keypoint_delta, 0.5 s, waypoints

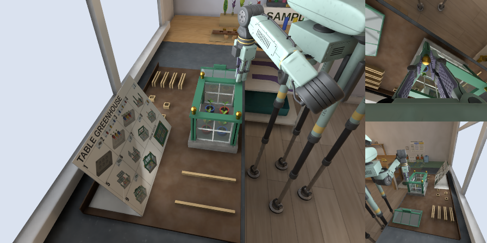R 230 537 837, -1 100 0, 32 0 -95, 19. Base. Camera 750, -2 69 72, 100 2 0

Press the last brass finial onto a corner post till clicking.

R500498500506501483494501518
